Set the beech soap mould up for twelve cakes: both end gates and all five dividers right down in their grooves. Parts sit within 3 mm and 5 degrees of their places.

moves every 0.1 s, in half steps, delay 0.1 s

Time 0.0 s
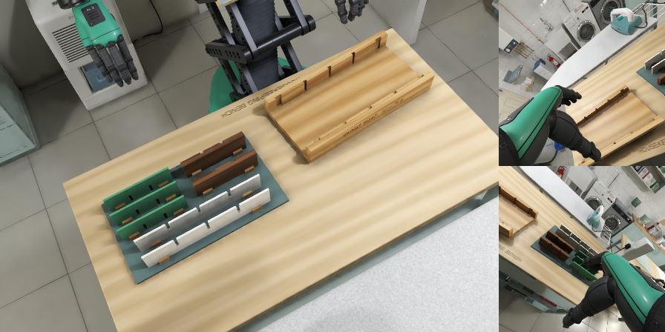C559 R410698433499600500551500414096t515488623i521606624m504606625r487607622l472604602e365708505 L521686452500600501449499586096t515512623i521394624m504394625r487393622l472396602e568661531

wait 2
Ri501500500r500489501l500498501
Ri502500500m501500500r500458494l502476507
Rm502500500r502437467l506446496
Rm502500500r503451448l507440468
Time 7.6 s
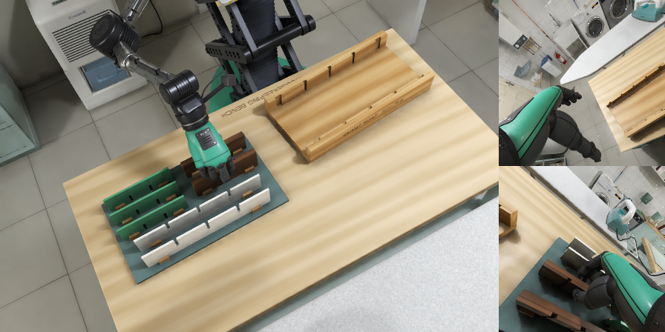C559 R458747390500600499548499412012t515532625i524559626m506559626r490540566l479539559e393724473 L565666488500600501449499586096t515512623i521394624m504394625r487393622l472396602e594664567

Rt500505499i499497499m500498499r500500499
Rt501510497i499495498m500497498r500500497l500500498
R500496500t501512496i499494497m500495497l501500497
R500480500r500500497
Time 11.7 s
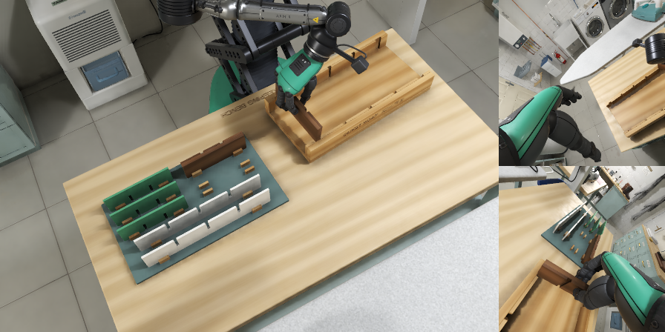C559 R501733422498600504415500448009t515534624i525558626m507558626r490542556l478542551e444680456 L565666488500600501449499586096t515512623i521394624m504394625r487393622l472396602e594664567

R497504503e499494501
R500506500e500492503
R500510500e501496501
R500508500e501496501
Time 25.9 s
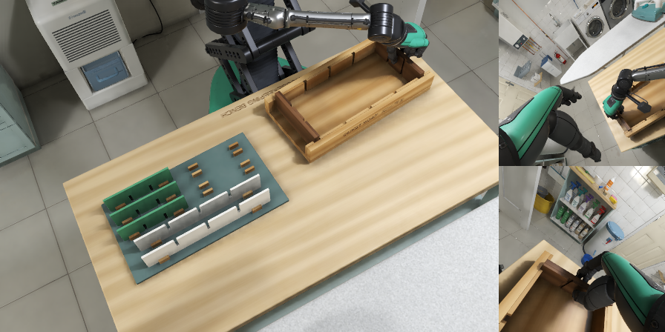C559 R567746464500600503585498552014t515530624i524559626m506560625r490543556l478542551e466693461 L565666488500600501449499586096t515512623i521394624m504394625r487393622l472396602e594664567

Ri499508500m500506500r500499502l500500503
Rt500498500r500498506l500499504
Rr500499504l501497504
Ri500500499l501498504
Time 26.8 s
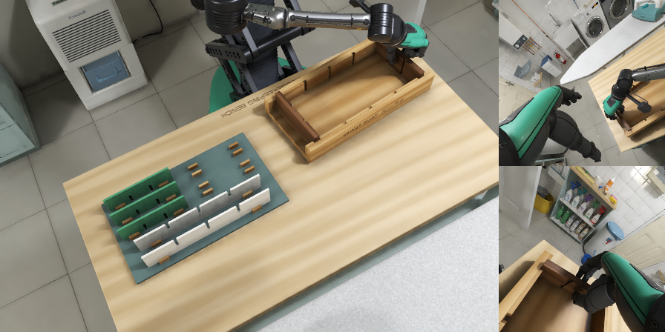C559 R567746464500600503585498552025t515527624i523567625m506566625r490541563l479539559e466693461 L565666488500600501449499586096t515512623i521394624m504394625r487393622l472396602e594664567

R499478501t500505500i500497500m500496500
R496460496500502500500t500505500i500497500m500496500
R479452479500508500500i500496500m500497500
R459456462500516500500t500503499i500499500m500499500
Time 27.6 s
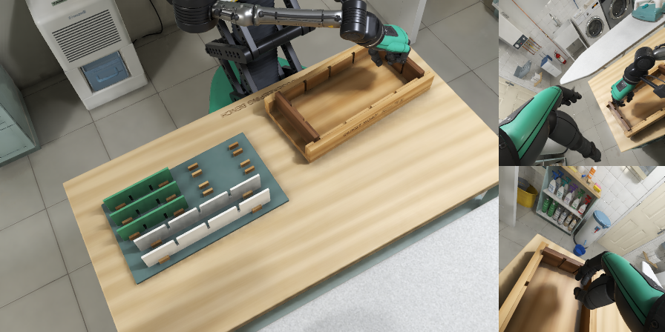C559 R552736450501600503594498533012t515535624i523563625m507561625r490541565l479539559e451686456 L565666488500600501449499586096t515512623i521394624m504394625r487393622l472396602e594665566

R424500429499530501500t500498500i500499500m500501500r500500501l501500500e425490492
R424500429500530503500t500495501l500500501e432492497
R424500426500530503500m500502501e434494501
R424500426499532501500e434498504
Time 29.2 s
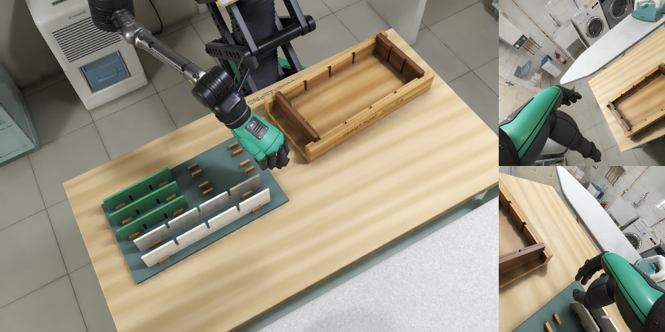C559 R483736388501600501582500442014t515532624i523561625m506561625r490541566l479539560e405685461 L565666488500600501449499586096t515512623i521394624m504394625r487393622l472396602e594665566

R423500427500530500500
R424502429499530501500
R426502427499530501500
R428504430499530501500
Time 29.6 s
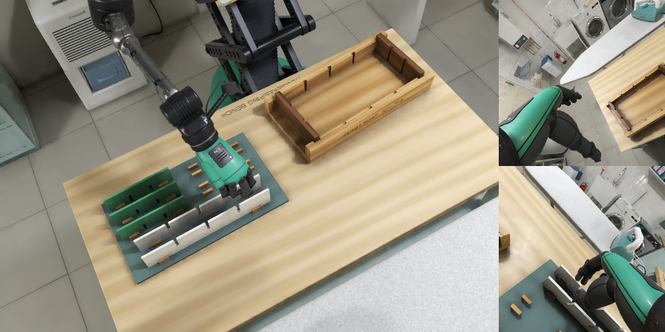C559 R466736372501600501566500425014t515532624i523561625m506561625r490541566l479539560e405686460 L565666488500600501449499586096t515512623i521394624m504394625r487393622l472396602e594664567

R434512436499528501500e524500490
R442518444499524501500e528502489
R459516459499518501500e526510489
R473516473499512501500
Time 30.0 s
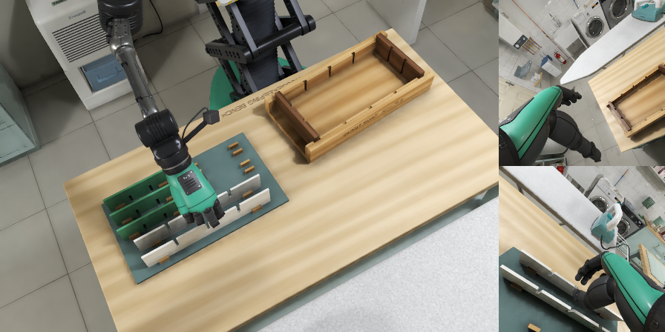C559 R451739359501600501550500414014t515532624i523561625m506561625r490541566l479539560e410687458 L565666488500600501449499586096t515512623i521394624m504394625r487393622l472396602e594664567

R489506486
R497500497
hold
hold
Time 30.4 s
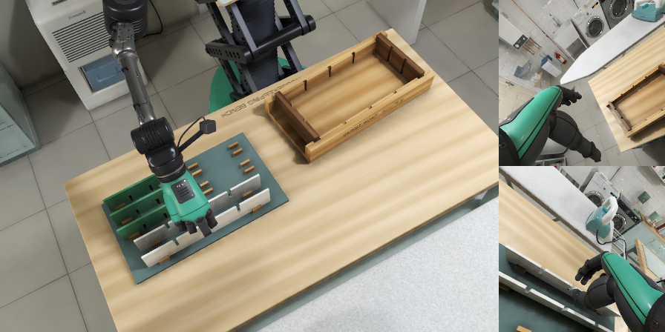C559 R449740357500600500547500412014t515532624i523561625m506561625r490541566l479539560e413689457 L565666488500600501449499586096t515512623i521394624m504394625r487393622l472396602e594665566

hold
hold
R501516499
R501532499t500502500i500499500m500497500
R501538499t500504500i500496500m500495500
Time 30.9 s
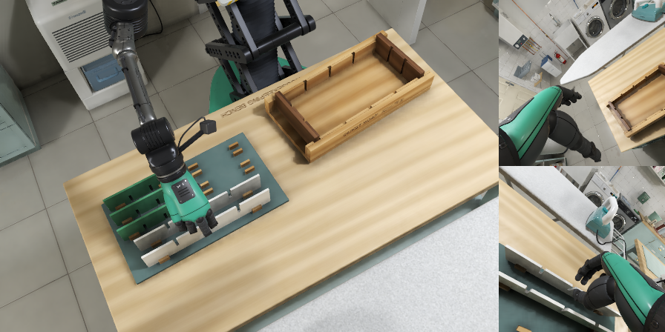C559 R449741357500600500547500412014t515532624i523561625m506561625r490541566l479539560e413689457 L565666488500600501449499586096t515512623i521394624m504394625r487393622l472396602e594665566

R500530500t500504500m500495500
R500518503t500504500i500496500m500495500
Rt500504500i500496500m500495500
R500500500t500504500i500496500m500495500
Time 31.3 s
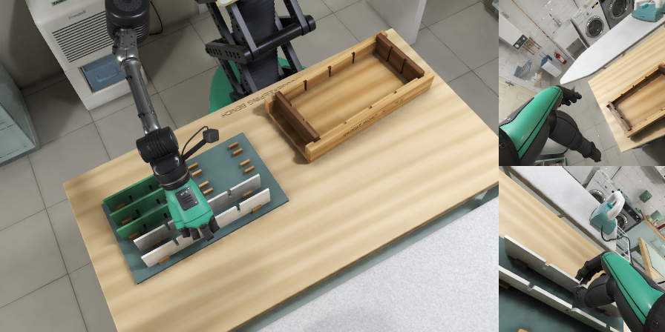C559 R449748357500600500548500412005t515536624i523557625m506556625r490541566l479539560e413692457 L565666488500600501449499586096t515512623i521394624m504394625r487393622l472396602e594665566

Rt500499500i500496500m500500499
Ri500495500
Rt500506498i500499499m499496498r500500499
Rt501512497i499499499m499494499r500500497l500500498
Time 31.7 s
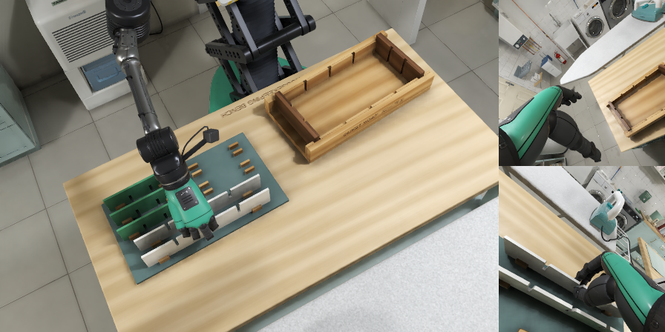C559 R449748357500600500548500412003t515535625i524553626m507554625r490541566l479539560e413692457 L565666488500600501449499586096t515512623i521394624m504394625r487393622l472396602e594665566

R499496501t501515496i499498498m499493498l501500497
R500480500t501513496i499496498m500493497r500500497
R500458500i499495498m500492496r500500497l501501497
R500428500r500500497
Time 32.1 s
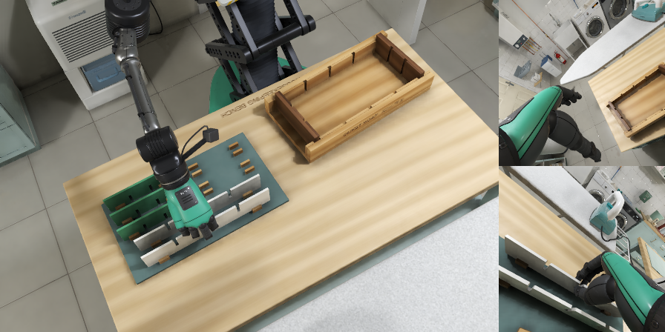C559 R449747357500600500548500412000t515538624i523554625m506554626r490540563l479539557e413692457 L565666488500600501449499586096t515512623i521394624m504394625r487393622l472396602e594665566

R503408503t500511496r500500497l500500498
R520412520r500500497l500500498e493458507
R537434537500498503500e480458514
R553464554r499501497l500501498
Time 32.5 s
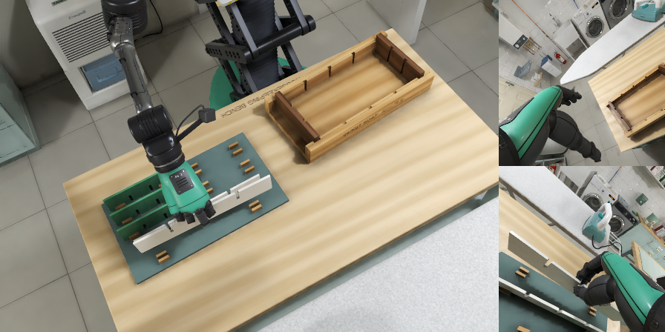C559 R451730358500600500547500412000t516538624i523554625m507553626r491540559l479540554e412685458 L565666488500600501449499586096t515512623i521394624m504394625r487393622l472396602e594664566

R566488567
R573498571
R573498571501498501500r500501499l500501499e489484508
R572500573e496482507
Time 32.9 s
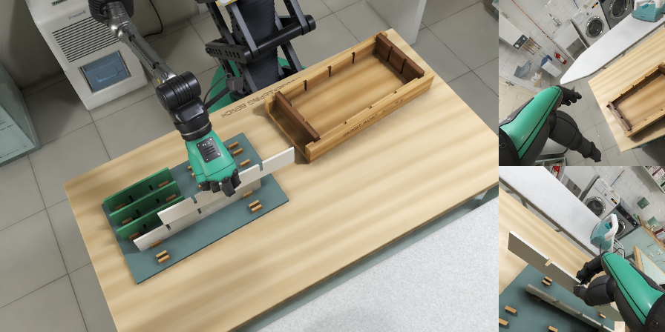C559 R465725371499600499548500412000t516538624i523554625m507553626r490541557l478541552e406680461 L565666488500600501449499586096t515512623i521394624m504394625r487393622l472396602e594664567

R574498573500498500500e503484503
R574500573m499492496r500502499e507486501
R574498573501496501500e514482500
R572500573e520484497
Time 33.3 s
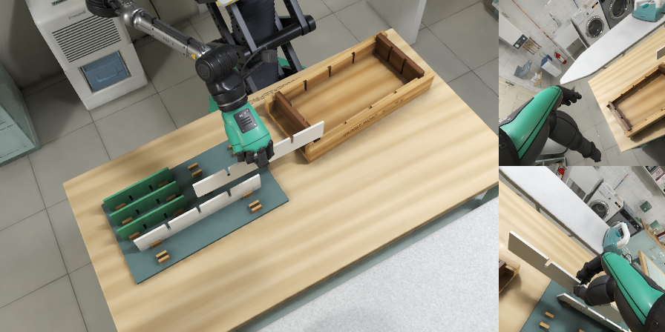C559 R482725386499600499549499413000t516538624i523554625m507553626r490542556l478542551e406676462 L565666488500600501449499586096t515512623i521394624m504394625r487393622l472396602e594665566

R572498573e525480497
R573498571e528480497
R573500571500498500500e537482495
R573500571e541478496
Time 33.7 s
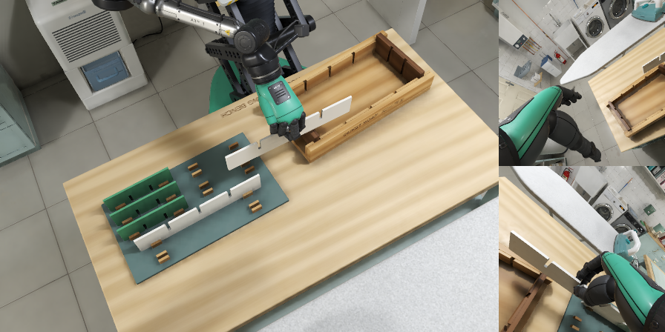C559 R498725402498600499550500414000t516538624i523554625m506553626r490543556l478542551e411672462 L565666488500600501449499586096t515512623i521394624m504394625r487393622l472396602e594665566

R572500573501498501500
R573498574501498501500
R573500571
R573500571500498500500e559478503
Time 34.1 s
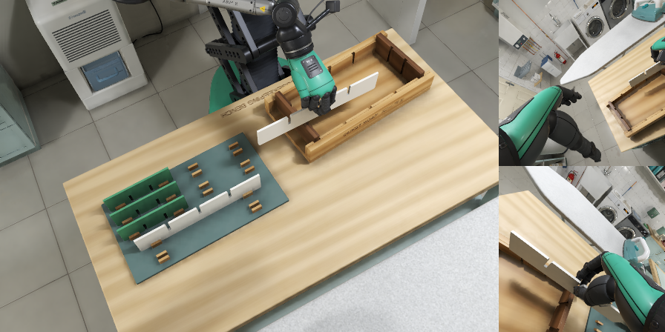C559 R515725417498600499552501414000t516538624i523554625m506553626r490543556l478542551e421668461 L565666488500600501449499586096t515512623i521394624m504394625r487393622l472396602e594664567

R570500571e562478506
R565500565500498500500e561482507
R558504556500498500500
R541508541
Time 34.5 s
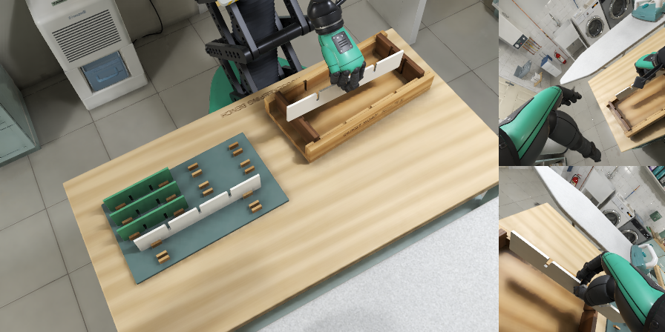C559 R531725432497600499553501415000t516538624i523554625m506553626r490543556l478542551e435664461 L565666488500600501449499586096t515512623i521394624m504394625r487393622l472396602e594664566

R525512526
R511508511
hold
hold
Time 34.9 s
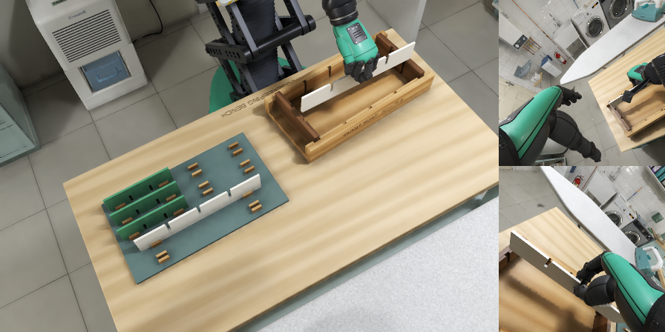C559 R538728438497600499553500415000t516538624i523554625m506553626r490543556l478542551e442664462 L565666488500600501449499586096t515512623i521394624m504394625r487393622l472396602e594664567

Ri499496498m499491495
hold
R500498500499498499500
R499498501496494499500
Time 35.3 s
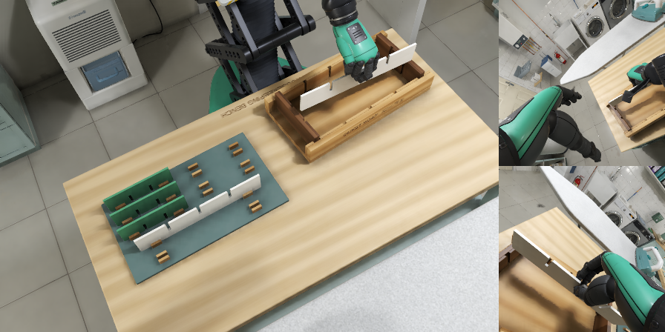C559 R538727438498600499553500415000t516538624i523554625m506552625r490543556l478542551e441664462 L565666488500600501449499586096t515512623i521394624m504394625r487393622l472396602e594664567

R497500500493490499500
R497500500493490499500
R497502500494494500500
R499506501
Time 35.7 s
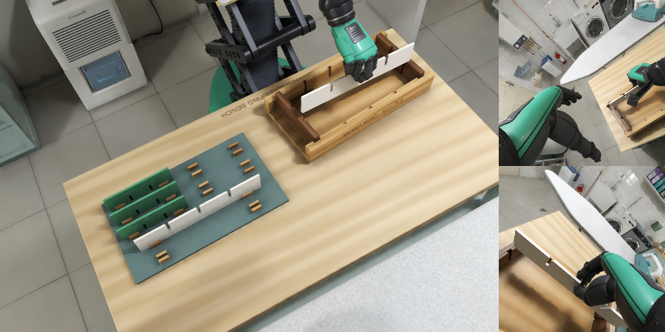C559 R537728438499600494558496419000t516538624i523555625m506552625r490543556l478542551e440664462 L565666488500600501449499586096t515512623i521394624m504394625r487393622l472396602e594664567

R500508500
R500510500
R500510500
R499510501t499511497i499496499
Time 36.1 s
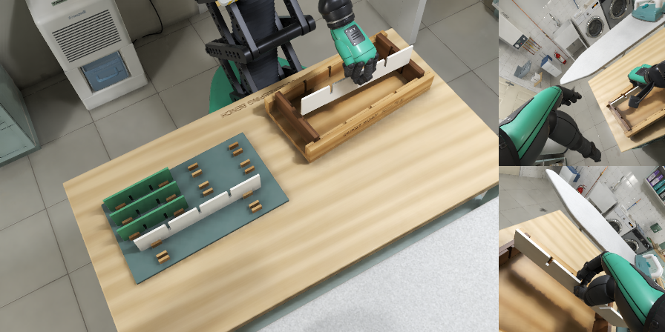C559 R537730437498600493559496419000t516538624i523555625m506552625r490543556l478542551e440664461 L565666488500600501449499586096t515512623i521394624m504394625r487393622l472396602e594664567

R499508501
R501506501
R504504501
R503508503501498499500
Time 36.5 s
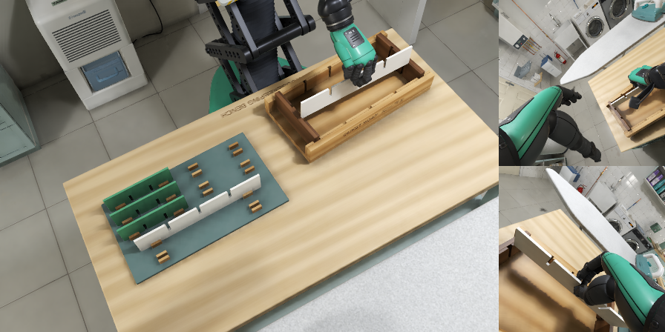C559 R537731437499600493559495419000t515538625i523554625m506552625r490543556l478542551e440665461 L565666488500600501449499586096t515512623i521394624m504394625r487393622l472396602e594664567

R501500501500500500500
hold
R504500501500500500500
hold
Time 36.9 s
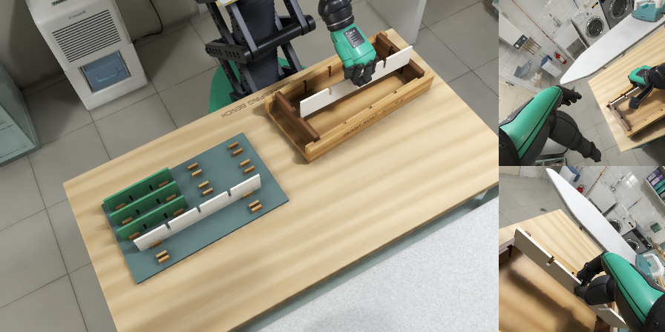C559 R537731437498600493559495419000t515538625i523554625m506551625r490543556l478542551e440665461 L565666488500600501449499586096t515512623i521394624m504394625r487393622l472396602e594664567

hold
hold
R503498503500498500500
R503494503500494503500
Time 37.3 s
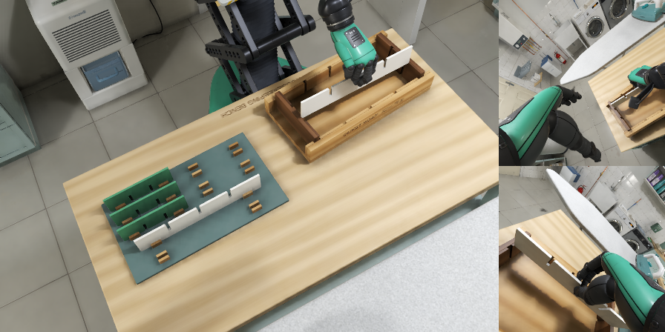C559 R537731438499600493559496420000t515537625i523554625m506551625r490543556l478542551e440665461 L565666488500600501449499586096t515512623i521394624m504394625r487393622l472396602e594664567

R503488500500490503500
R501486499500490503500
R500492500500494503500
R501498501
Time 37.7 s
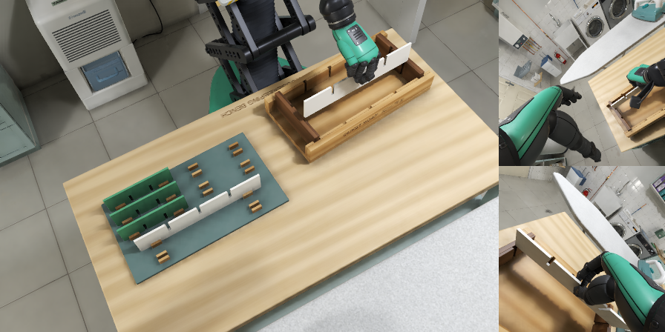C559 R538729438497600493564497423000t515537625i523554625m506551625r490543556l478542551e440665461 L565666488500600501449499586096t515512623i521394624m504394625r487393622l472396602e594664567

R501502501
R500504500
R500508500t499512495
R499510501
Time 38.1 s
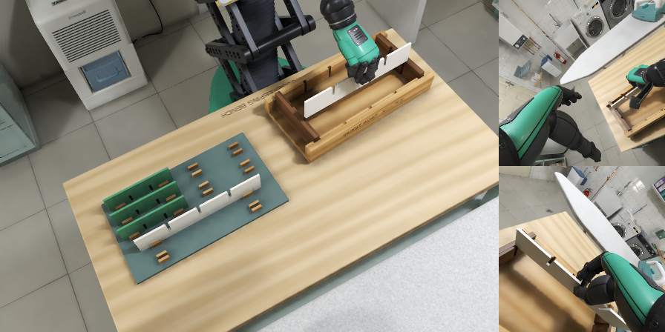C559 R538730438496600493564497423000t515537625i523554625m506551625r490543556l478542551e440665461 L565666488500600501449499586096t515512623i521394624m504394625r487393622l472396602e594664567

R499510501
R501506501
R503502503
R503502503
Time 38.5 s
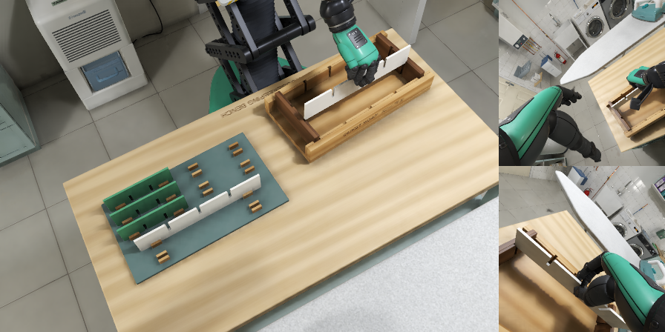C559 R538732438496600494564497423000t515537624i523554625m506551625r490543556l478542551e440666460 L565666488500600501449499586096t515512623i521394624m504394625r487393622l472396602e594664567

R500506500501500499500
R499506499503500497500
R497504500
hold
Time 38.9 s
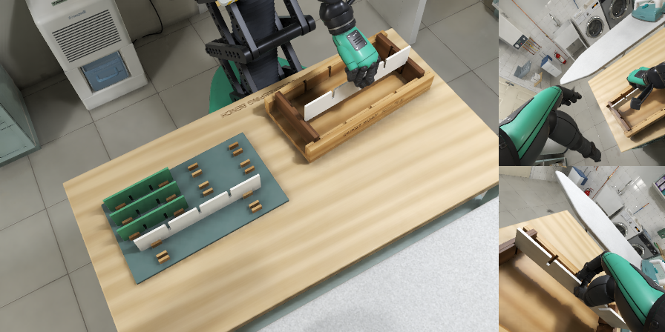C559 R538733438498600495564497423000t515537624i523554625m506551625r490543556l478542551e440667460 L565666488500600501449499586096t515512623i521394624m504394625r487393622l472396602e594664567

R500500500
R500500500
hold
R499500501501500499500
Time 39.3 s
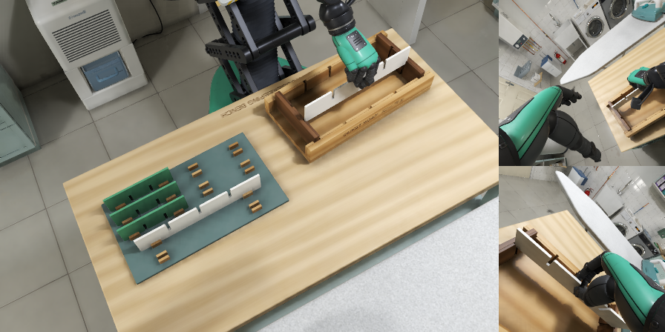C559 R538734438498600495564497423000t515537624i523554625m506551625r490543556l478542551e440667460 L565666488500600501449499586096t515512623i521394624m504394625r487393622l472396602e594664567

R499510499
R499520499504500499500
R499528499e506508497
R499532499t498512496i500497499
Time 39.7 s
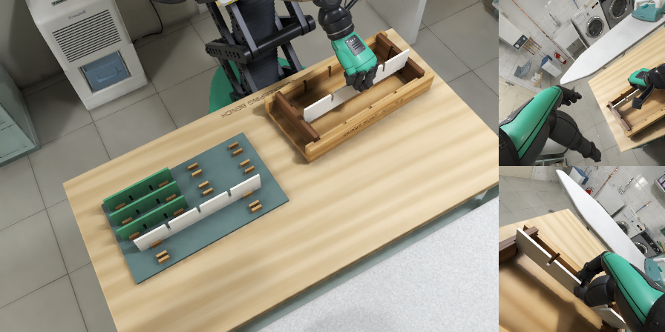C559 R538737438499600497564499423000t515537624i523554625m506551625r490543556l478542551e440669459 L565666488500600501449499586096t515512623i521394624m504394625r487393622l472396602e594664567

R500532500
R500532500
R500524500
R500514500t498509497i500498499m500495497
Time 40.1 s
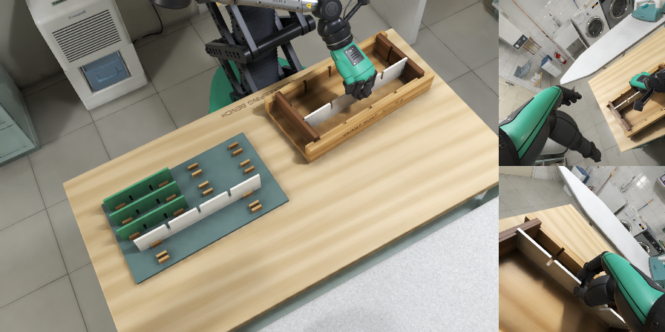C559 R538744437498600497564499423000t515537624i523554625m506551625r490543556l478542551e441671458 L565666488500600501449499586096t515512623i521394624m504394625r487393622l472396602e594664567

R500506500t499503499i500499500m500498499
R500502500t500499500i500501500m500501500
Rt500499500i500502500m500501500
Rt500498500i500502500m500502500
Rt500498500i500503500m500503500
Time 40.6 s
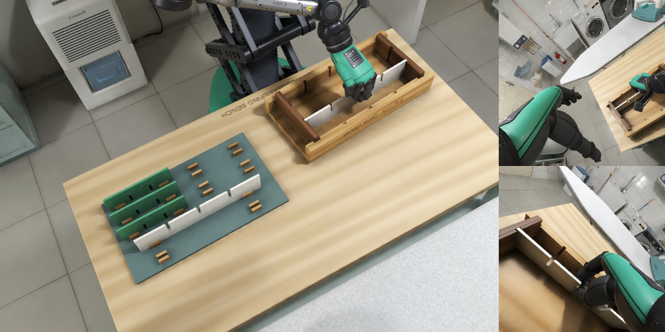C559 R538745437499600497564498423003t515535625i524555625m506552625r490543556l478542551e441672458 L565666488500600501449499586096t515512623i521394624m504394625r487393622l472396602e594664567

Rt500496500i500505500m500507500r500499501l500499501
Rm500507500r500499502l500500503
Rt500499500m500505501r500498506l501498505
Rr500499504l500499503
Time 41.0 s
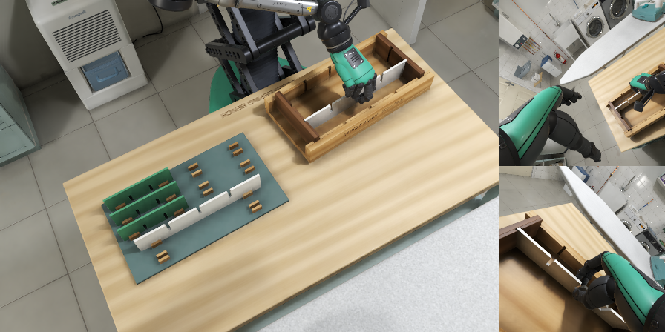C559 R538746437499600497564499423013t515532625i524560625m506559625r490543557l478541552e441672458 L565666488500600501449499586096t515512623i521394624m504394625r487393622l472396602e594664567

Ri500501500r500499506
Rr500499505l501499503
Rr500499503
Rr500500502
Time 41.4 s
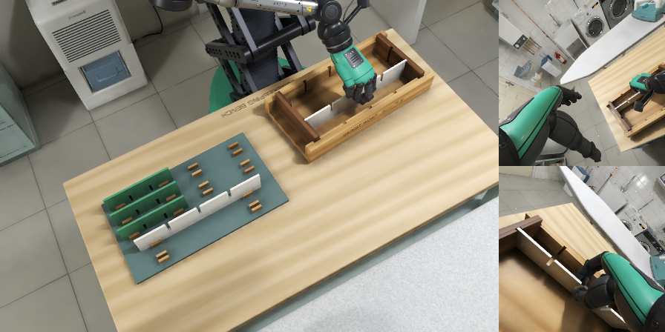C559 R538746437499600497564499423014t515532625i524561625m506561626r490541564l478540556e441672458 L565666488500600501449499586096t515512623i521394624m504394625r487393622l472396602e594664567

Rr500500501l500500502
R499496501
R499478501
R497456497
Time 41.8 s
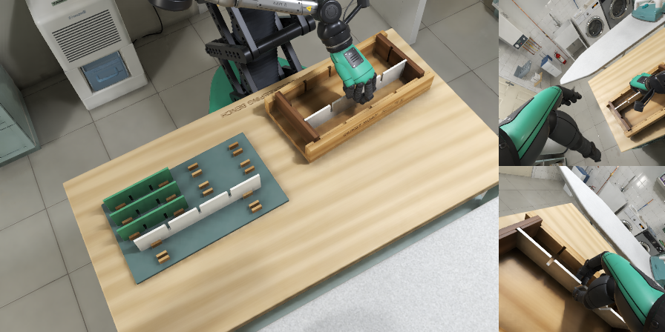C559 R538745437498600497564499423014t515532625i524561625m506561626r490540566l479539560e441672458 L565666488500600501449499586096t515512623i521394624m504394625r487393622l472396602e594664567

R476448481e470476507
R451452462500502500500
R431466444500504500500
R420480436501506499500
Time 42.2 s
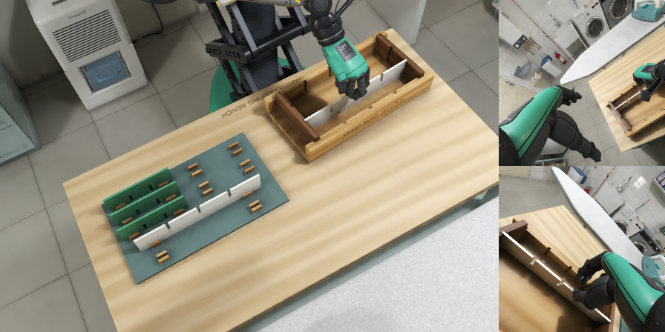C559 R531735432499600497563498423014t515532625i524561625m506561626r490540566l479539560e434668459 L565666488500600501449499586096t515512623i521394624m504394625r487393622l472396602e594664567

R416488432501506499500e425512504
R416490432500506500500e432510508
R416490432501506501500e436514509
R416488432501504501500e441518511
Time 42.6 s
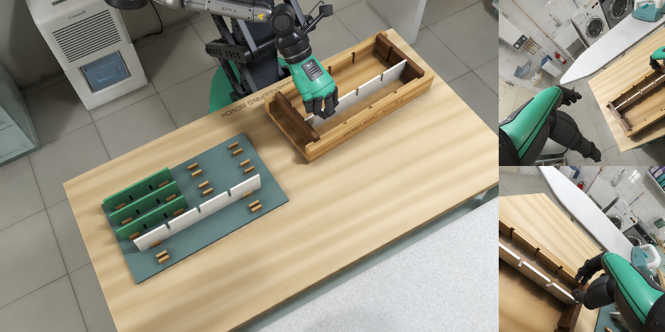C559 R512732417499600498560498420014t515532625i524561625m506561626r490540566l479539560e418671460 L565666488500600501449499586096t515512623i521394624m504394625r487393622l472396602e594664567

R416488432500504500500e445518512
R416490432500506500500e450520512
R416488432500506500500e455518514
R416488432500506500500e462518512
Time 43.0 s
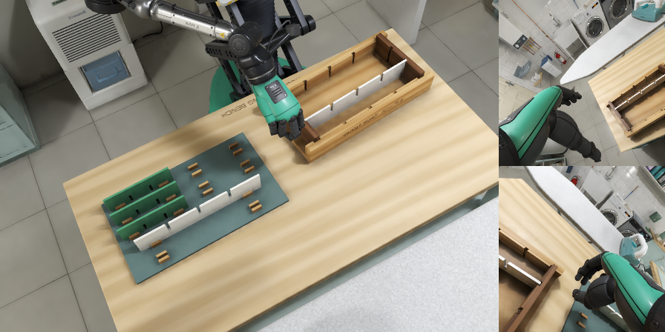C559 R493730403499600498557499418014t515532625i524561625m506561626r490540566l479539560e405675463 L565666488500600501449499586096t515512623i521394624m504394625r487393622l472396602e594664567

R416486432500506500500e467514513
R417488433500506500500e477512508
R417490433500506500500e483512506
R416490432500506500500e489512503
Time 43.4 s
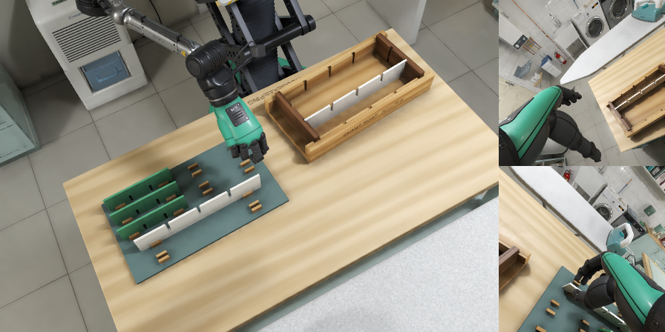C559 R474728388500600499553499415014t515532625i524561625m506561626r490540566l479539560e398679466 L565666488500600501449499586096t515512623i521394624m504394625r487393622l472396602e594664567

R416488432500504500500e496506501
R417490433500504500500
R423488436500506500500
R430490443500506500500
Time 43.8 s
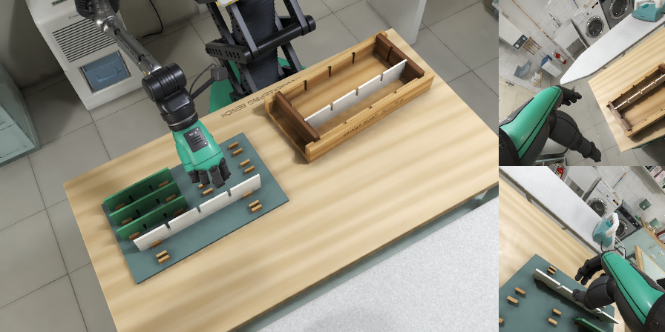C559 R455726374500600500550500413014t515532625i524561625m506561626r490540566l479539560e397681466 L565666488500600501449499586096t515512623i521394624m504394625r487393622l472396602e594665566

R448492459
R466496474
R485498487
hold
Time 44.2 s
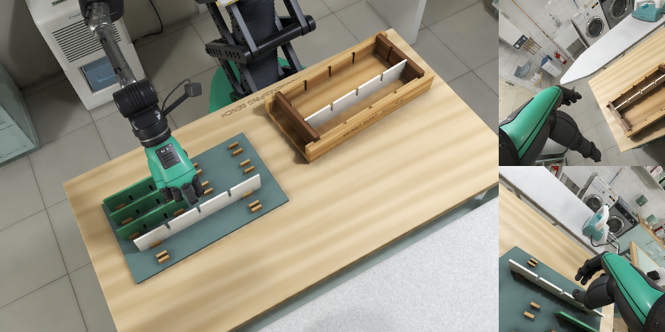C559 R444724366500600500548500412014t515532625i524561625m506561626r490540566l479539560e400682464 L565666488500600501449499586096t515512623i521394624m504394625r487393622l472396602e594665566

R500498500500502500500
hold
hold
R500520500
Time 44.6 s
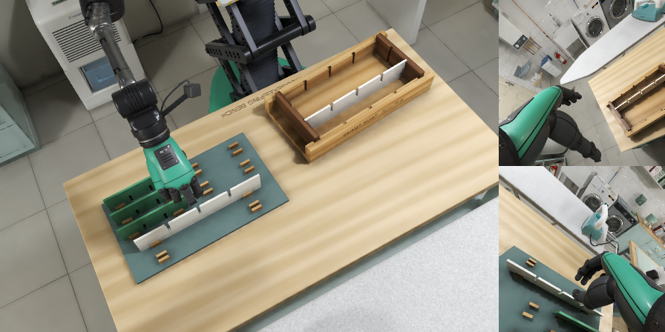C559 R444724366500600500548500412014t515532625i524561625m506561626r490540566l479539560e400682464 L565666488500600501449499586096t515512623i521394624m504394625r487393622l472396602e594665566

R500542500
R500564500e494514500
R500576500e497518497
R500572500e499516499
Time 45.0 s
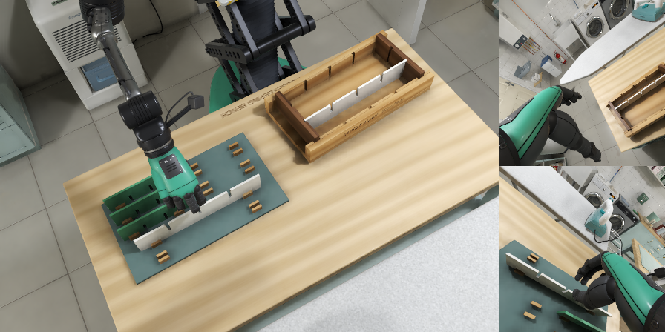C559 R444735366500600500548500412014t515532625i524561625m506561626r490540566l479539560e399684464 L565666488500600501449499586096t515512623i521394624m504394625r487393622l472396602e594664567

R500560500500502500500t500504500i500498501m500497500e500520497
R500542500t500506500i500496501m500494500e500516497
R500532500t500506500i500495500e500510500
R500516500t500506500i500493500m500494500e501504499
